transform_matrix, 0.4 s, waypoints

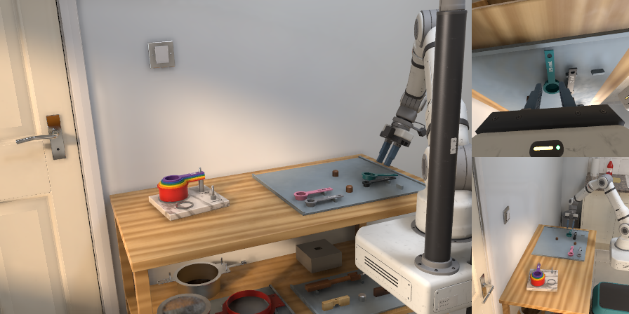R 522 -154 67, 3 48 -88, -100 5 0, 34. Base. Camera -833 854 571, 91 -32 -27, -34 -94 -6
matrix: -0.043 -0.999 0.026 0.522 -0.876 0.050 0.479 -0.154 -0.480 -0.002 -0.877 0.067; gripper: 0.034
base: 0.000 0.000 0.000

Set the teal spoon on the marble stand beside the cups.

matrix: -0.043 -0.999 0.026 0.520 -0.876 0.050 0.479 -0.165 -0.480 -0.002 -0.877 0.045
